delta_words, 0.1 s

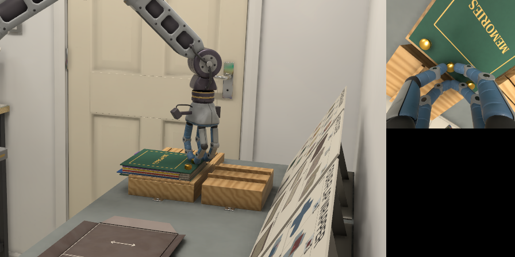R 35 396 1509, 0 100 0, -52 0 86, 11, tips 19 -13 145, 18 13 146, -18 5 145, -18 -5 145. Camera 1304, 1 21 98, 100 -4 0

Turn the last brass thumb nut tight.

R right 3 up 1 near 9 cw 30 close 10t500527485i500461475m500464473r500536474
